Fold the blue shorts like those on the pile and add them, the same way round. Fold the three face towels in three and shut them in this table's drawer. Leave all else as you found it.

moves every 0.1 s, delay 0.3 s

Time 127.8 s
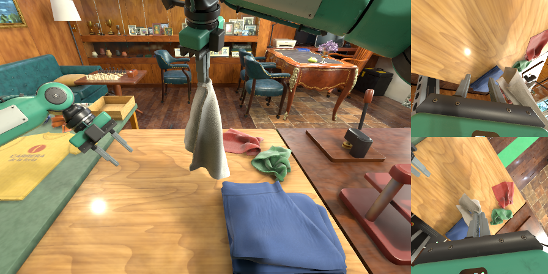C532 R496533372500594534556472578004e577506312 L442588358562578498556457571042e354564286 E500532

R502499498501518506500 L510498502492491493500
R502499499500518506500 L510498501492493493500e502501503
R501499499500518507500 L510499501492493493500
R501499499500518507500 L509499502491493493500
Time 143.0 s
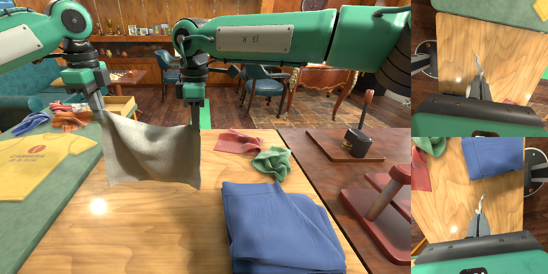C533 R492564362499600500500500400004e573508314 L430558361500600500499500600003e370531297 E500532

L502500499
hold
hold
hold
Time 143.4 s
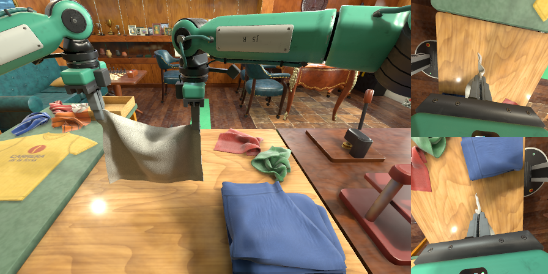C533 R492564362500600500500500400004e573508314 L430558361500600500500500600003e370531297 E500532

hold
hold
hold
hold
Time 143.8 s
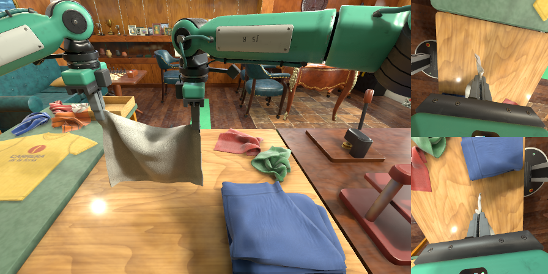C533 R492564362500600500500500400004e573508314 L430558361500600500500500600003e370531297 E500532

hold
hold
hold
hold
